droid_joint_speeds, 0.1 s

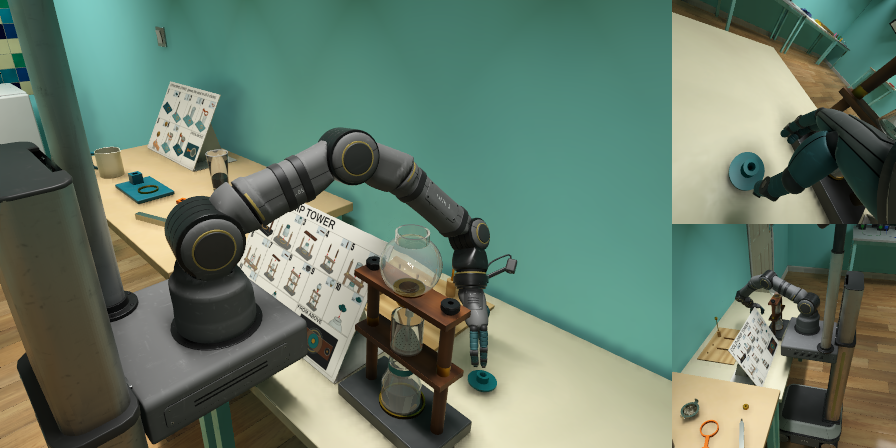R joints 13 63 -11 72 -26 66 147, 460 -263 90, 9 -15 -98, -84 -54 0, 64, tips 13 1 105, 17 77 106, 3 77 105. Torso joints 569. Base. Camera -220 -625 708, 59 68 -44, 75 -66 -1

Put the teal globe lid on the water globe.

[0.03, 0.07, 0.02, -0.12, 0.05, 0.09, 0.00, 0.21, 0.000, 0.000, 0.000, 0.000, 0.000, 0.000, 0.000, 0.000, 0.000, 0.000, 0.000, 0.000, 0.00]
